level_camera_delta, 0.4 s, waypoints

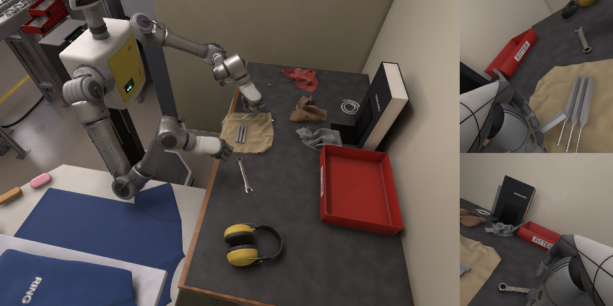R -32 798 627, 36 91 19, 93 -33 -19, 8, tips 17 34 123, 18 69 124, 7 47 80, -11 44 71. L 90 847 906, 6 100 5, -67 0 74, 0, tips 18 -40 123, 19 -62 124, 7 -49 68, -11 -46 60. Base. Camera 1820, -1 78 62, 100 1 0

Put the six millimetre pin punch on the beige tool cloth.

R500500500500500500501t500500500i500500500m500501500r500500500 L478500451500457501500t501491497i501508497m500500501r500500500 B500500500
